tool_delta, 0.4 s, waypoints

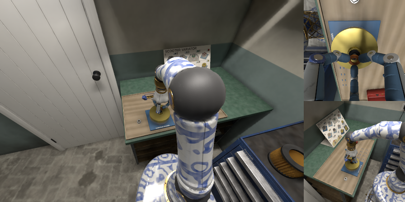R 49 538 443, 0 100 0, 29 0 96, 22, tips 0 -19 133, 16 9 132, -17 10 133. Base. Head -8 47. Camera 645, 0 73 69, 100 0 0

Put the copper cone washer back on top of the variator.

R500500509500500500485t500507496i492496495m510494494 B500500500 E500500
